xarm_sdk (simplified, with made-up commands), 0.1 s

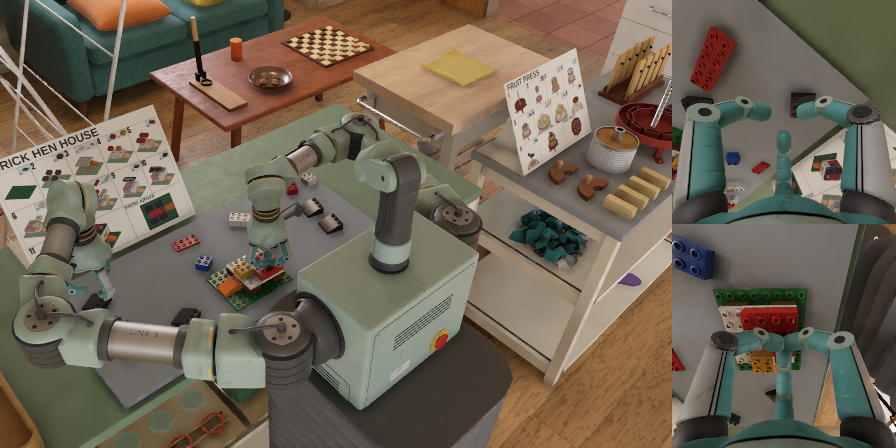R 396 -32 913, 1 -3 -100, -85 53 -2, 0, tips 0 -8 132, 6 3 133, -6 4 132. L 533 316 950, 0 0 -100, 43 90 0, 32, tips 0 24 132, 21 -12 132, -20 -12 132. Base. Camera -456 632 1965, 53 -54 -65, -68 -73 6
right.set_servo_cartesian([395.8, -32.4, 912.6, -178.8, -1.1, -122.2])
right.set_gripper_position(0)
right.move_thumb(0.0, -7.7, 131.7)
right.move_index(6.2, 3.4, 132.8)
right.move_middle(-5.8, 3.7, 132.4)
left.set_servo_cartesian([533.2, 316.2, 950.0, -179.7, 0.0, 154.8])
left.set_gripper_position(190)
left.move_thumb(0.0, 24.3, 132.5)
left.move_index(20.9, -11.8, 132.4)
left.move_middle(-20.2, -11.8, 132.3)
base.move(0.0, 0.0, 0.0)

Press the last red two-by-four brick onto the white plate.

right.set_servo_cartesian([394.9, -32.2, 921.0, -178.8, -1.1, -122.2])
right.move_thumb(0.0, -6.7, 130.6)
right.move_index(2.2, 3.0, 130.7)
right.move_middle(-2.6, 2.4, 130.5)
left.set_servo_cartesian([532.3, 316.6, 950.5, -179.8, 0.0, 154.8])
left.set_gripper_position(191)
left.move_thumb(0.0, 24.2, 132.5)
left.move_index(20.3, -12.1, 132.6)
left.move_middle(-20.3, -11.7, 132.2)
base.move(-0.1, -0.1, 0.0)
